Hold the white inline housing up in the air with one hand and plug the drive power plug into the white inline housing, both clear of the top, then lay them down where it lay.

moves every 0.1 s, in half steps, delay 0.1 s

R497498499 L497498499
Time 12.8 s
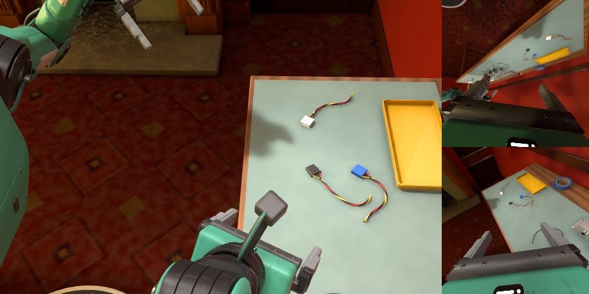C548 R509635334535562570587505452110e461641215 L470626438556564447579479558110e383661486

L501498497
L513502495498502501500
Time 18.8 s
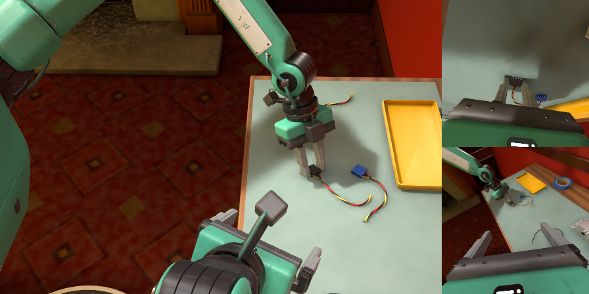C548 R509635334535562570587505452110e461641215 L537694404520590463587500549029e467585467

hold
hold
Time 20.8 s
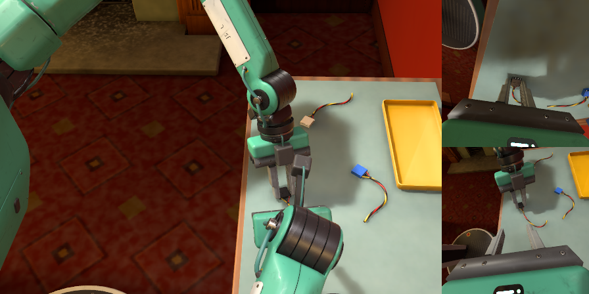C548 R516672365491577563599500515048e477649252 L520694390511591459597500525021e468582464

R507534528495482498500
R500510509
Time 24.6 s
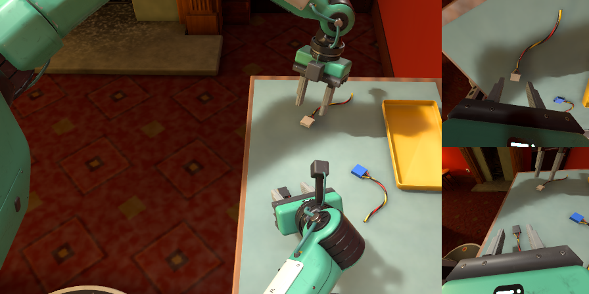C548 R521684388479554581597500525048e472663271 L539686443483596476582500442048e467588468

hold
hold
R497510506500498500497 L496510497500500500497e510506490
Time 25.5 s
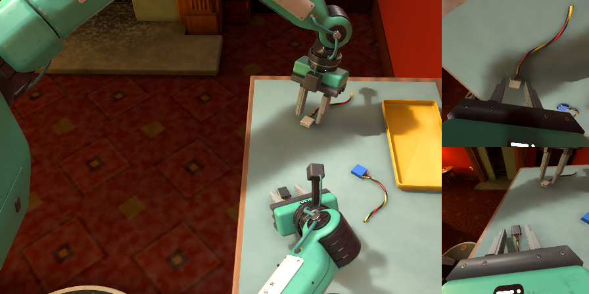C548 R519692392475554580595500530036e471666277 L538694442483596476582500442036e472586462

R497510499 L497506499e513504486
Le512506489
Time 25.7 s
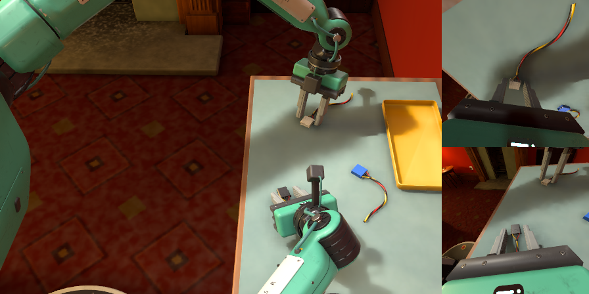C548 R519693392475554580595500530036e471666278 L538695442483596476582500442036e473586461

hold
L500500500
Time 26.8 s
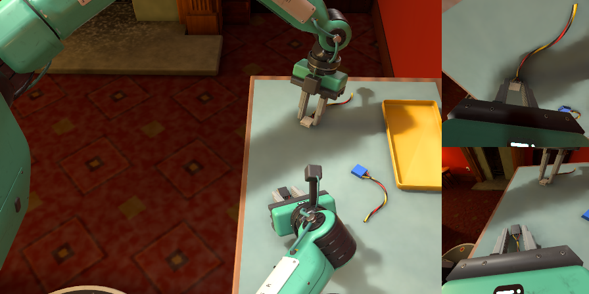C548 R519693392478554581596500527029e470666276 L538695442483596476582499442028e473586461

hold
hold
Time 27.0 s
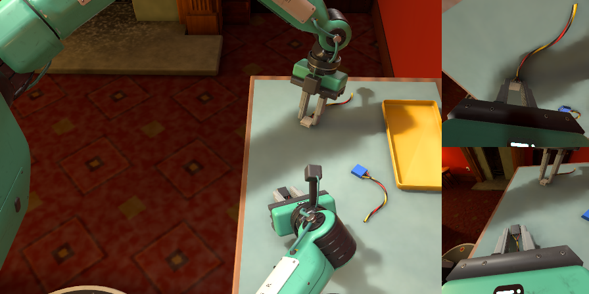C548 R519693392478554581596500527024e470666276 L538695442483596476582500442025e473586461

R497498499
R497494499 L497496499
R498474501 L497482499
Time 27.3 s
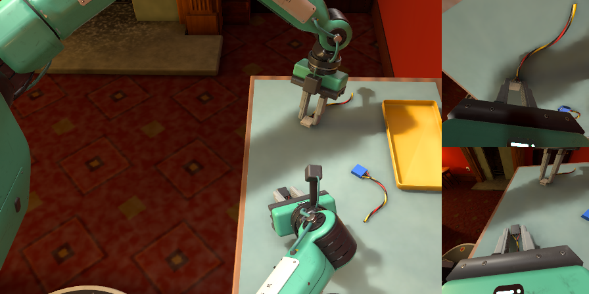C548 R519693392478554581596500527024e470666276 L538695442483595476582500442025e473586461

R500452504500504500500 L495466496502498499500
R502440524502516499500 L489448488502492499500
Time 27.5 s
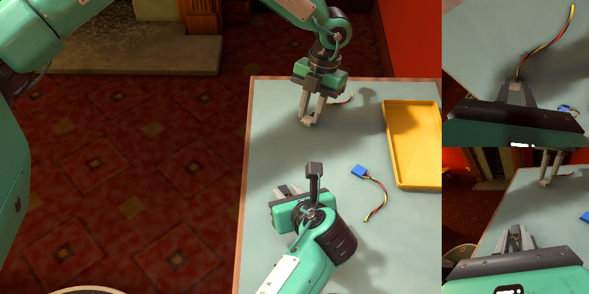C548 R520688393478554581597500526024e471664275 L538692442484596476582500443025e472583461

R505442545502528499500 L481440478500486500500
R507452558502536499500 L473444467500480500500
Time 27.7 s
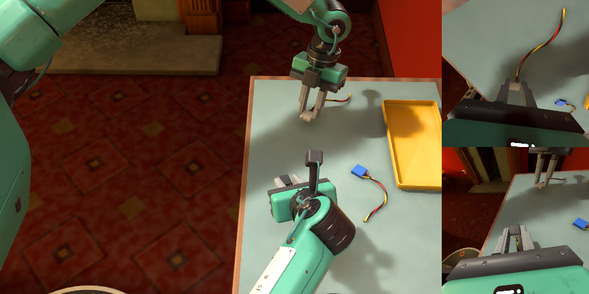C548 R520682397486554583599500516024e473663276 L537686440485596475585499447025e469579462

R508462560500538500500 L467454461500474500500
R509466557502540499500 L464460456500470500500
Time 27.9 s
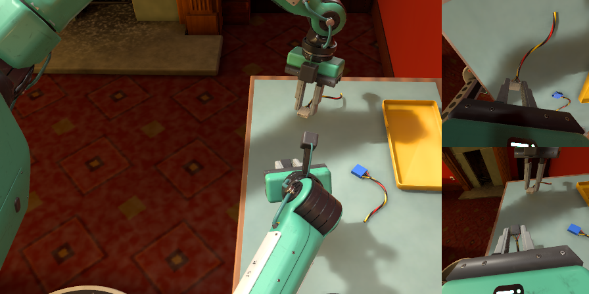C548 R521678404498554584600500503024e474661278 L533681436487596474589500454025e466573463

R509468557502540499500 L464460456498472501500
R507468553502536499500 L467466461498476501500
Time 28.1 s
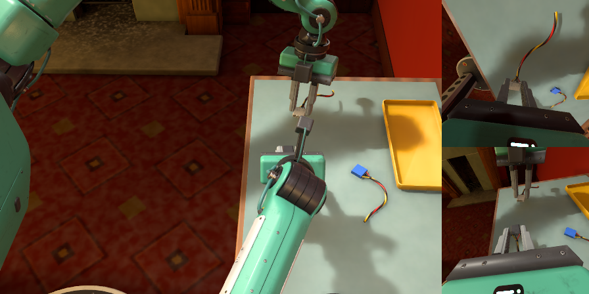C548 R522675410510554584599500488024e475658280 L530678432490596473593500464025e462568463

R507472546500532500500 L475472471500480500500e478484510
R504482528500520500500 L485484481500488500500
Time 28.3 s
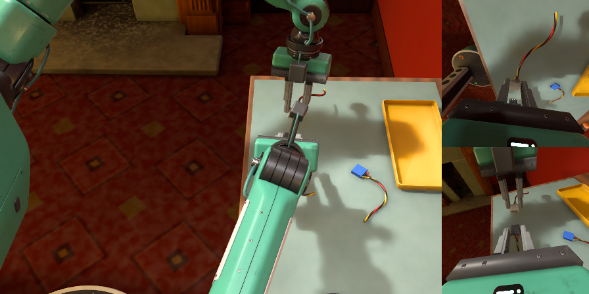C548 R523673415519554582597500477024e476656284 L527675429492596472596500471025e460565464

hold
hold
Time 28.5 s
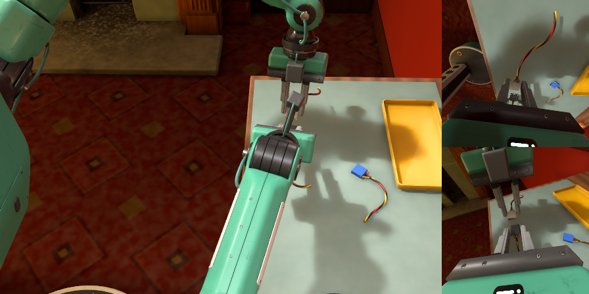C548 R524672417522554581596500474024e476656285 L527674428492596471596500473025e459565464

hold
hold
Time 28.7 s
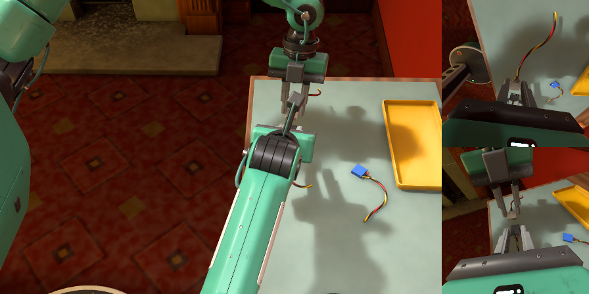C548 R524672416522553582596500474024e476656285 L527674428492596472596500473025e459565464

hold
hold
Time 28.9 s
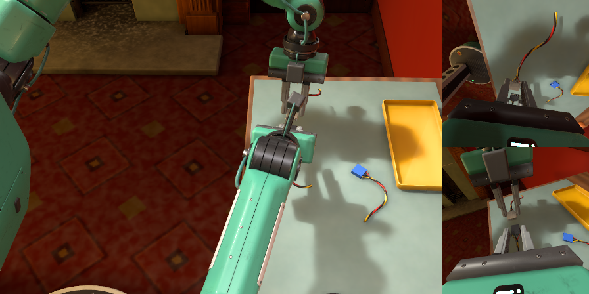C548 R524672416522553581596500474024e476656285 L527674428492596471596500473025e459565464

L497498499
R496498497
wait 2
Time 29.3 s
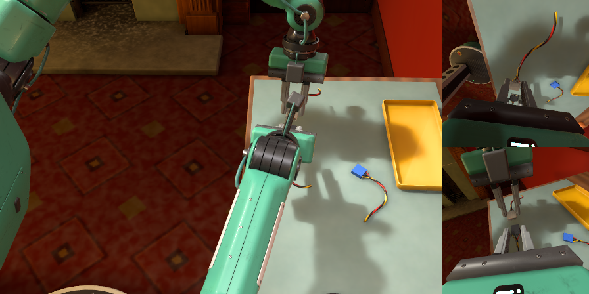C548 R524672416522553581596500474024e476656285 L527674428492596471596500473025e459565464

hold
R496498505500502500500
R495498512500504500500
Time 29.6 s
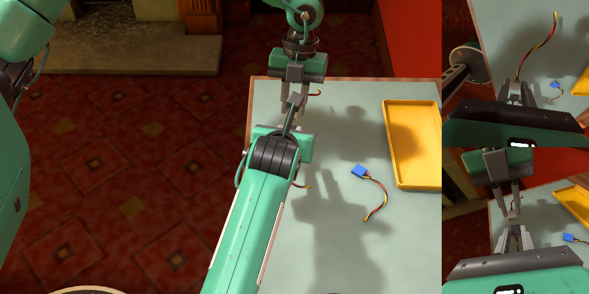C548 R524672416523554581596500473024e476656286 L527674428492596471596500473025e459565464

R495498516502504499500
R497498515502504499500
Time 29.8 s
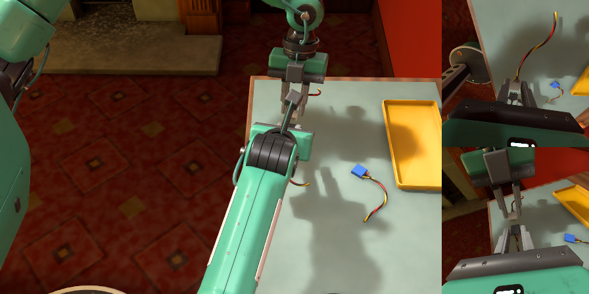C548 R523672418524553581596500472024e475656287 L527674428492596471596500473025e459565464

R497498515500504500500
R498498513
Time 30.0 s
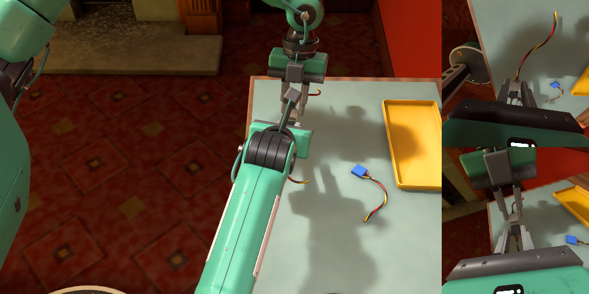C548 R523672420525553581596500470024e475656289 L527674428492596471596500473025e459565464

R499498510
R499498507
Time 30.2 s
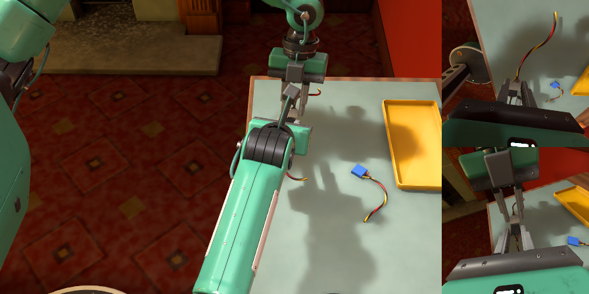C548 R523672421525553581595500470024e475656290 L527674428492596471596500473025e459565464

R500496509 L496496493
R500496509 L497496490
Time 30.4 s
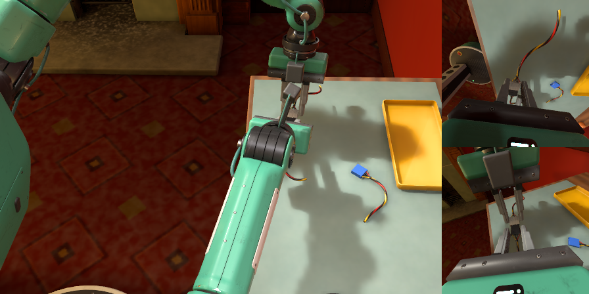C548 R524672422525554581595500470024e475655291 L527674428492596472596500473025e459565464

R498496505502500499500 L496496489
hold
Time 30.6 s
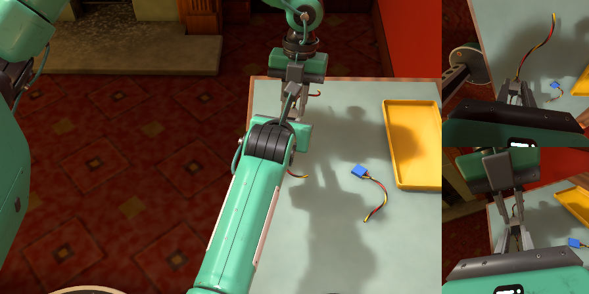C548 R524672423525554580595500470024e475655292 L527674428492596472596500473025e459565464

hold
hold
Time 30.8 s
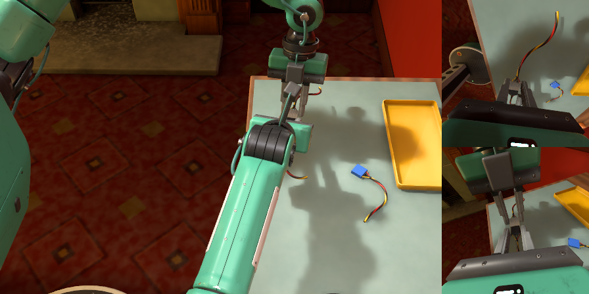C548 R524672422526554581595500470024e475655292 L527674427493596472596500473025e459565464

hold
R498498508 L494498490
R500498512 L495498487
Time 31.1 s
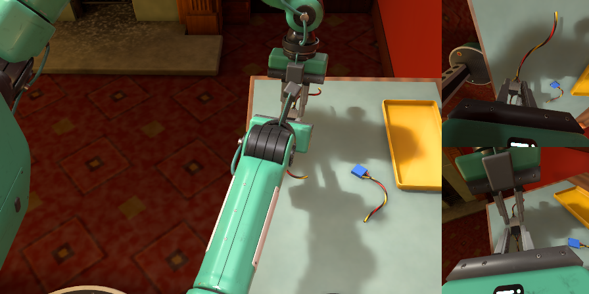C548 R524672423526554580595500470024e475655292 L527674428493596473596500473025e459565464

R502496515 L494496485
R501496518 L494496481
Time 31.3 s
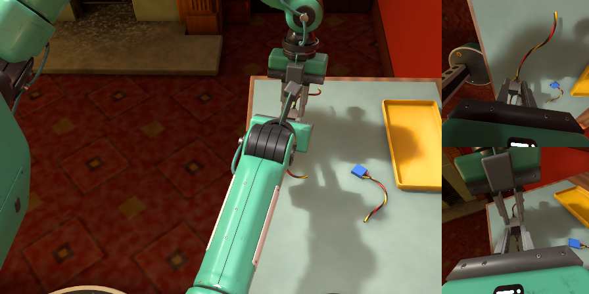C548 R524672423525554580595500470024e475655292 L527674428493596473596500473025e459565463

R499496519 L492496477
R500494521 L489496476
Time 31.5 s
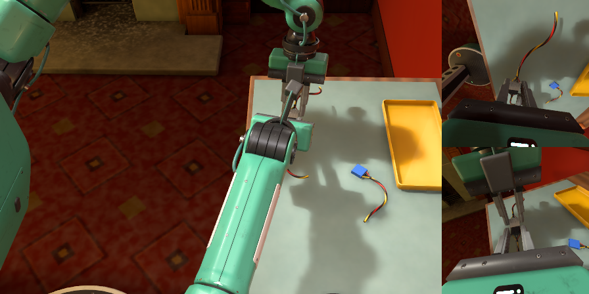C548 R524673423525555580595500470024e475655293 L527674428493596474596499473025e459564463

L489498476
R497492520
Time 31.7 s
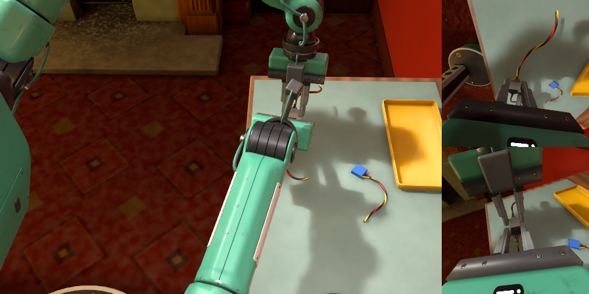C548 R525673424525555579595500470024e475654293 L527674427494596474596499473025e459564463

L490500478
hold
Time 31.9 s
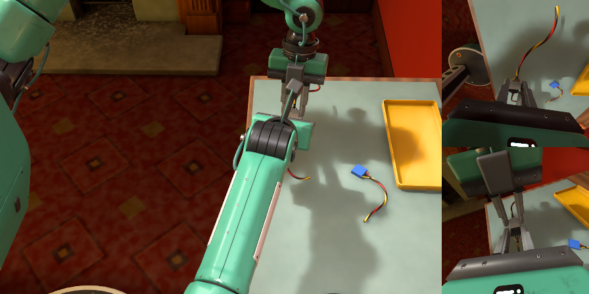C548 R525673424526555579595500470024e475654294 L527674427493596474596500473025e459564463

hold
hold
R494492510 L494500485
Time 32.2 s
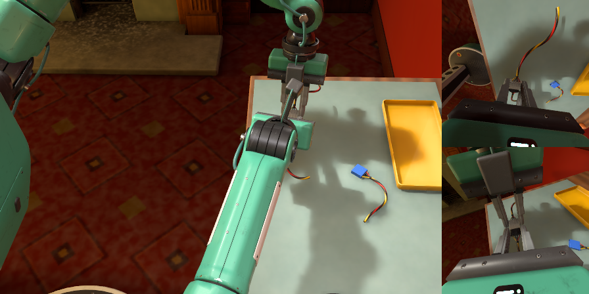C548 R525673424526555579595500470024e475654294 L527674427493596474596500473025e459564463

R493492504 L494500490
R492494498 L495500496
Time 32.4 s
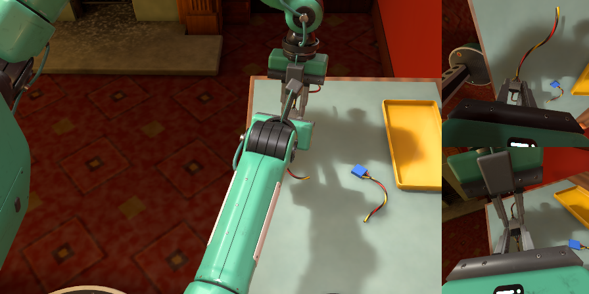C548 R525672424526554580595500470024e475655293 L526674427492596473596500473025e459564463

R492494493 L497500499
R493494492 L499500503
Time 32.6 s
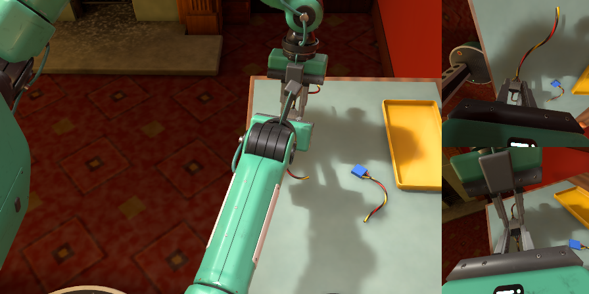C548 R524672423526553581595500470024e475655293 L526674426492595471596500473025e459565464

hold
hold
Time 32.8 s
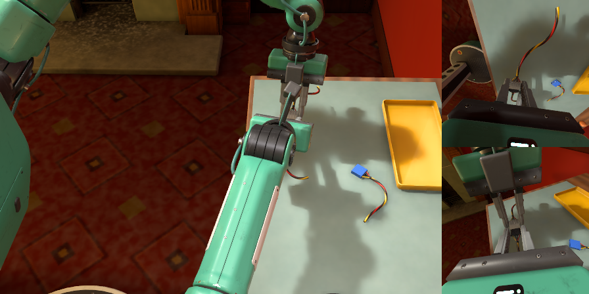C548 R524672423526553581595500470024e475656292 L526674426492595471596500473025e459566464

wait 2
R495496496 L500498500
R496496500500500500518
L499498498
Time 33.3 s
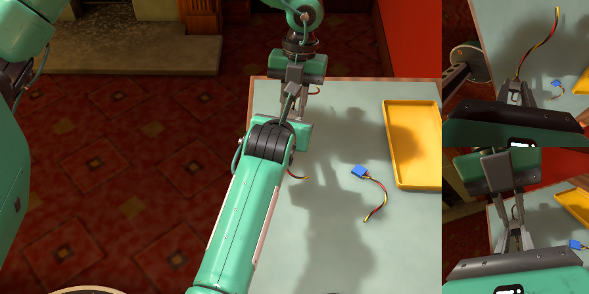C548 R524672424526553581595500470026e475656293 L526674426492595471596500473025e459565464

hold
hold
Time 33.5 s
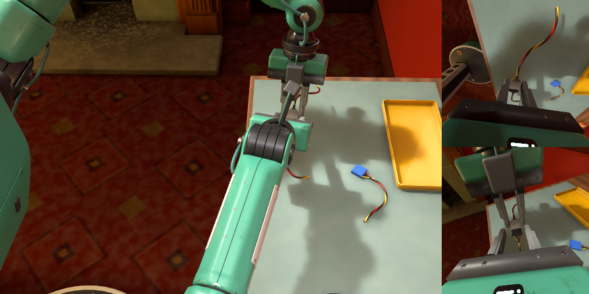C548 R524672424526553581595500470042e475656293 L526674426492596471596500473025e459565464

R498494497500500500503
R495486487
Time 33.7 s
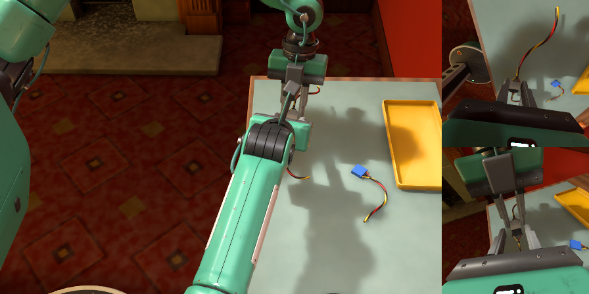C548 R524672424526553581595500470045e475655293 L526674426492596472596500473025e459565464

R491476475500500500503 L500500500500502500500
R486466455 L511512516500512500500
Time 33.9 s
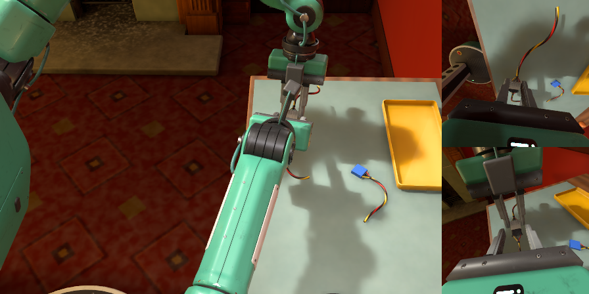C548 R524671422526553581595500469048e475655290 L526674427492596471596500473025e459565464

R480458440 L524526535500522500500
R479460429 L537540550500532500500
